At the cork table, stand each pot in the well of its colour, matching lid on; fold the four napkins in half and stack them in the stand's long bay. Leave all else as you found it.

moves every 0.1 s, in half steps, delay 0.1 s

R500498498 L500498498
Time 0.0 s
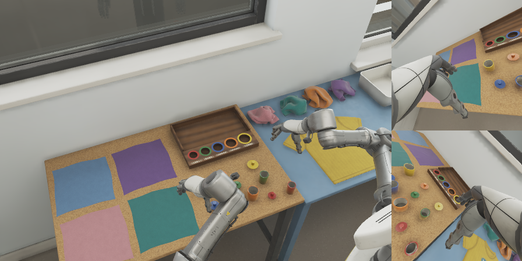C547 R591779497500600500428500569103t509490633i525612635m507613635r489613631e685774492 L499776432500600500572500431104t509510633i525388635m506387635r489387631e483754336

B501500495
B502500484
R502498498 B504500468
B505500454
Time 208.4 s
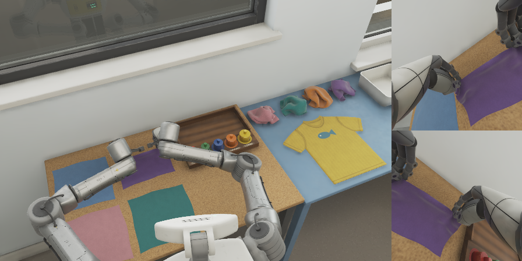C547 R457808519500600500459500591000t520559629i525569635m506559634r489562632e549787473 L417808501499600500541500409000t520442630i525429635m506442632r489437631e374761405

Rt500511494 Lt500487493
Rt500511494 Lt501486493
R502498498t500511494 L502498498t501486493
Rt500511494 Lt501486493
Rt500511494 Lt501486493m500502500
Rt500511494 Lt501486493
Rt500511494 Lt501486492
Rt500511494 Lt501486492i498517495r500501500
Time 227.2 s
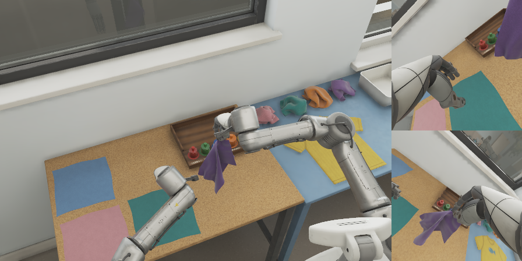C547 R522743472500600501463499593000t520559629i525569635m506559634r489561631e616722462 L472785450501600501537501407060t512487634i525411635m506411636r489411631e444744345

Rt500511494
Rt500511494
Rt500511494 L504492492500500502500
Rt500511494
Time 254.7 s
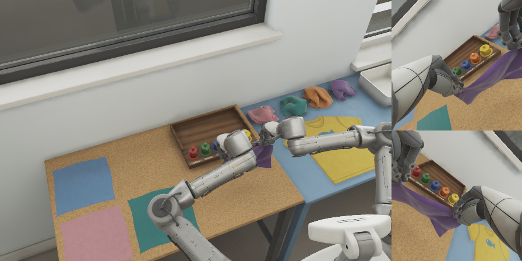C547 R572781499500600500463500593000t520559629i525569635m506559634r489561631e670744470 L530782487500600500532500405000t517459636i525449635m503451634r489450631e473759406

R496486500t500511494 L496486500t506459480
R498490500t500511494 L496490498t506459479
Rt500511494 L498494498t506459479r500499500
Rt500511494 Lt506459479
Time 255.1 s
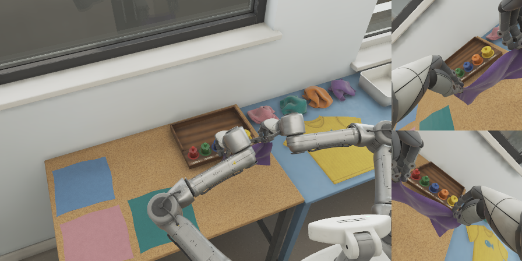C547 R571778500500600500463500593000t520559629i525569635m506559634r489561631e669742470 L529779487500600500532500405000t517459636i525448635m503451634r489450631e473757406

Rt500511494 Lt506459479
Rt500511494 Lt506459480
Rt500511494 Lt506459480
Rt500511494 Lt506459480
Rt500511494 Lt506459479
Rt500511494 Lt506459479
Rt500511494 Lt506459480
Rt500511494 Lt506459480
Rt500511494 Lt506459480
Rt500511494 Lt506459479
Rt500511494 Lt506459479
Rt500511494 Lt506459480
Rt500511494 Lt506459480
Rt500511494 Lt506459480
Rt500511494 Lt506459480
Rt500511494 Lt506459480
Rt500511494 Lt506459479
Rt500511494 Lt506459479
Rt500511494 Lt506459480
Rt500511494 Lt506459480
Rt500511494 Lt506459480
Rt500511494 Lt506459480
Rt500511494 Lt506459480
Rt500511494 Lt506459480
Rt500511494 Lt506459480
Rt500511494 Lt506459480
Rt500511494 Lt506459480
Rt500511494 Lt506459480
Rt500511494 Lt506459480
Rt500511494 Lt506459480
Rt500511494 Lt506459480
Rt500511494 Lt506459480
Rt500511494 Lt506459480
Rt500511494 Lt506459480
Rt500511494 Lt506459480
Rt500511494 Lt506459480
Rt500511494 Lt506459480
Rt500511494 Lt506459480
Rt500511494 Lt506459480
Rt500511494 Lt506459480
Rt500511494 Lt506459480
Rt500511494 Lt506459480
Rt500511494 Lt506459480
Rt500511494 Lt506459480
Rt500511494 Lt506459480
Rt500511494 Lt506459480
Rt500511494 Lt506459480
Rt500511494 Lt506459480
Rt500511494 Lt506459480
Rt500511494 Lt506459480
Rt500511494 Lt506459480
Rt500511494 Lt506459480
Rt500511494 Lt506459480
Rt500511494 Lt506459480
Rt500511494 Lt506459480
Rt500511494 Lt506459480
Rt500511494 Lt506459480
Rt500511494 Lt506459480
Rt500511494 Lt506459480
Rt500511494 Lt506459480
Rt500511494 Lt506459480
Rt500511494 Lt506459480
Rt500511494 Lt506459480
Rt500511494 Lt506459480
Rt500511494 Lt506459480
Rt500511494 Lt506459480
Rt500511494 Lt506459480
Rt500511494 Lt506459480
Rt500511494 Lt506459480
Rt500511494 Lt506459480
Rt500511494 Lt506459480
Rt500511494 Lt506459480
Rt500511494 Lt506459480
Rt500511494 Lt506459480
Rt500511494 Lt506459480
Rt500511494 Lt506459480
Rt500511494 Lt506459480
Rt500511494 Lt506459480
Rt500511494 Lt506459480
Rt500511494 Lt506459480
Rt500511494 Lt506459480
Rt500511494 Lt506459480
Rt500511494 Lt506459480
Rt500511494 Lt506459480
Rt500511494 Lt506459480
Rt500511494 Lt506459480
Rt500511494 Lt506459480
Rt500511494 Lt506459480
Rt500511494 Lt506459480
Rt500511494 Lt506459480
Rt500511494 Lt506459480
Rt500511494 Lt506459480
Rt500511494 Lt506459480
Rt500511494 Lt506459480
Rt500511494 Lt506459480
Rt500511494 Lt506459480
Rt500511494 Lt506459480
Rt500511494 Lt506459480
Rt500511494 Lt506459480
Rt500511494 Lt506459480
Rt500511494 Lt506459480
Rt500511494 Lt506459480
Rt500511494 Lt506459480
Rt500511494 Lt506459480
Rt500511494 Lt506459480
Rt500511494 Lt506459480
Rt500511494 Lt506459480
Rt500511494 Lt506459480
Rt500511494 Lt506459480
Rt500511494 Lt506459480
Rt500511494 Lt506459480
Rt500511494 Lt506459480
Rt500511494 Lt506459480
Rt500511494 Lt506459480
Rt500511494 Lt506459480
Rt500511494 Lt506459480
Rt500511494 Lt506459480
Rt500511494 Lt506459480
Rt500511494 Lt506459480
Rt500511494 Lt506459480
Rt500511494 Lt506459480
Rt500511494 Lt506459480
Rt500511494 Lt506459480
Rt500511494 Lt506459480
Rt500511494 Lt506459480
Rt500511494 Lt506459480
Rt500511494 Lt506459480
Rt500511494 Lt506459480
Rt500511494 Lt506459480
Rt500511494 Lt506459480
Rt500511494 Lt506459480
Rt500511494 Lt506459480
Rt500511494 Lt506459480
Rt500511494 Lt506459480
Rt500511494 Lt506459480
Rt500511494 Lt506459480
Rt500511494 Lt506459480
Rt500511494 Lt506459480
Rt500511494 Lt506459480
Rt500511494 Lt506459480
Rt500511494 Lt506459480
Rt500511494 Lt506459480
Rt500511494 Lt506459480
Rt500511494 Lt506459480
Rt500511494 Lt506459480
Rt500511494 Lt506459480
Rt500511494 Lt506459480
Rt500511494 Lt506459480
Rt500511494 Lt506459480
Rt500511494 Lt506459480
Rt500511494 Lt506459480
Rt500511494 Lt506459480
Rt500511494 Lt506459480
Rt500511494 Lt506459480
Rt500511494 Lt506459480
Rt500511494 Lt506459480
Rt500511494 Lt506459480
Rt500511494 Lt506459480
Rt500511494 Lt506459480
Rt500511494 Lt506459480
Rt500511494 Lt506459480
Rt500511494 Lt506459480
Rt500511494 Lt506459480
Rt500511494 Lt506459480
Rt500511494 Lt506459480
Rt500511494 Lt506459480
Rt500511494 Lt506459480
Rt500511494 Lt506459480
Rt500511494 Lt506459480
Rt500511494 Lt506459480
Rt500511494 Lt506459480
Rt500511494 Lt506459480
Rt500511494 Lt506459480
Rt500511494 Lt506459480
Rt500511494 Lt506459480
Rt500511494 Lt506459480
Rt500511494 Lt506459480
Rt500511494 Lt506459480
Rt500511494 Lt506459480
Rt500511494 Lt506459480
Rt500511494 Lt506459480
Rt500511494 Lt506459480
Rt500511494 Lt506459480
Rt500511494 Lt506459480
R498496498t500511494 L500496498t506459480
R496494500t500511494 L498492500t506459480
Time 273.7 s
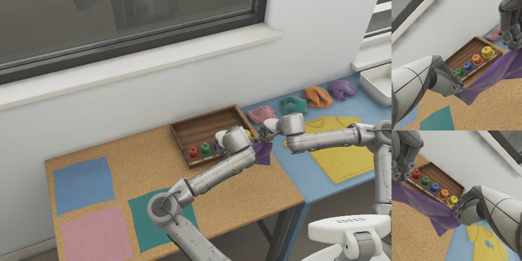C547 R571778500500600500463500593000t520559629i525569635m506559634r489561631e669742470 L528779487500600500532500405000t517459636i525448635m503451634r489450631e473757406

R494488502t500511494 L494488502t506459480
R490482504t500511494 L490482504t506459480
R486478506t500511494 L486476506t506459480
R482474508t500511494 L482470508t506459480
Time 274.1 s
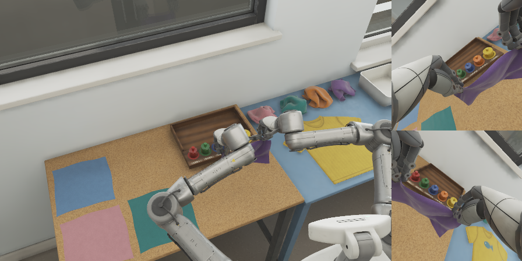C547 R569775501500600500463500593000t520559629i525569635m506559634r489561631e667741471 L527776488500600500532500405000t517459636i525448635m503451634r489450631e473756406

R480468512t500511494e474480501 L480468510t506459480
R478466515t500511494 L478466513t506459480e502478500
R478468515500500500500t500511494 L478466515t506459480e504478502
R478474517t500511494 L478470517t506459480e506482504
